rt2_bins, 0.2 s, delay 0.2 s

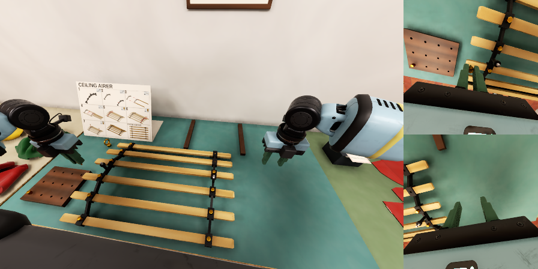R 486 -201 158, 0 0 -100, 1 -100 0, 44. L 400 511 145, 1 -1 -100, 3 -100 1, 11. Base. Head 8 44. Camera 173 11 562, 71 10 -69, 14 -99 0

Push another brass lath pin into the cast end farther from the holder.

0 128 128 128 128 128 128 152 137 91 130 128 128 128 255 128 128 128 128 128
